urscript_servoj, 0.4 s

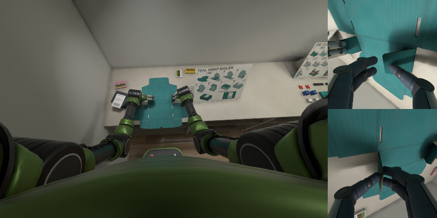R joints -9 7 72 -19 -63 -72, 571 -119 56, 31 45 -84, -15 90 42, 0, tips 0 -11 143, 12 6 145, -12 4 144. L joints -8 8 71 -3 -59 -80, 569 72 63, 26 -64 -72, 22 77 -60, 21, tips 0 21 146, 12 -17 147, -12 -17 147. Torso joints 797. Base. Camera 91 -3 978, 39 -2 -92, -6 -100 0
servoj([-0.1593, 0.1279, 1.2639, -0.3248, -1.1032, -1.2630]) # right
rq_move(255) # right
set_thumb([0.000, -0.011, 0.143]) # right
set_index([0.012, 0.006, 0.145]) # right
set_middle([-0.012, 0.004, 0.144]) # right
servoj([-0.1440, 0.1394, 1.2308, -0.0605, -1.0254, -1.4039]) # left
rq_move(212) # left
set_thumb([0.000, 0.021, 0.146]) # left
set_index([0.012, -0.017, 0.147]) # left
set_middle([-0.012, -0.017, 0.147]) # left
set_torso([0.797])
set_base([0.000, 0.000, 0.0000])

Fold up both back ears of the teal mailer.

servoj([-0.1005, 0.1157, 1.2851, -0.1656, -1.0666, -1.3960]) # right
rq_move(252) # right
set_thumb([0.000, -0.013, 0.143]) # right
set_index([0.012, 0.008, 0.145]) # right
set_middle([-0.012, 0.006, 0.144]) # right
servoj([-0.2470, 0.1641, 1.1784, -0.2142, -1.0338, -1.2235]) # left
rq_move(214) # left
set_thumb([0.000, 0.019, 0.145]) # left
set_index([0.012, -0.018, 0.147]) # left
set_middle([-0.012, -0.018, 0.147]) # left
set_base([0.000, 0.000, 0.0001])
